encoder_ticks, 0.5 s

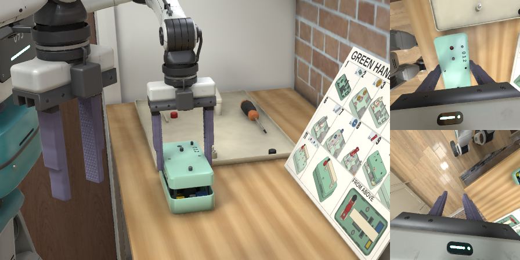R joints 148 74 -123 123 -65 102 -101, 323 -330 237, 0 0 -100, 52 85 0, 49. L joints 102 29 -106 106 97 -77 -1, 421 98 74, 0 -1 -100, 97 25 0, 87. Torso joints 380. Base. Camera 529 -1031 574, -7 93 -36, 100 6 -3
3732,2888,652,3453,1311,3206,902,49,3205,2384,840,3260,3153,1173,2038,87,380,0,0,2048

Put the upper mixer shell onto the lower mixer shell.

3731,2889,651,3454,1310,3205,902,49,3206,2382,825,3262,3149,1187,2041,77,381,0,0,2048
